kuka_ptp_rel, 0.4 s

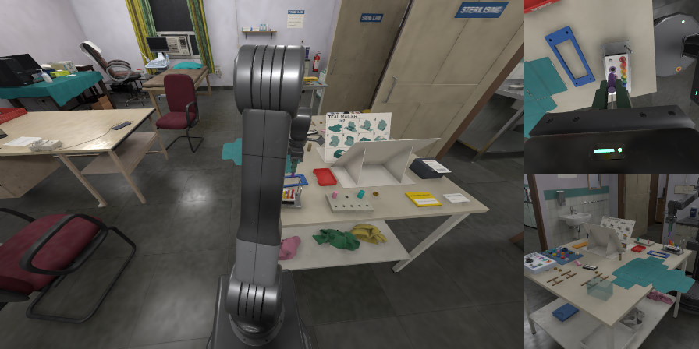R joints 15 28 83 0 68 85, 506 -186 203, 0 0 -100, -99 16 0, 12. Torso joints 443. Base. Head -4 40. Camera -84 -6 674, 76 -5 -64, -7 -100 0

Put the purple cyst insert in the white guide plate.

PTP_REL {A1 -2.13, A2 4.79, A3 5.75, A4 0.06, A5 -10.64, A6 0.35}
GRIP(0.4)
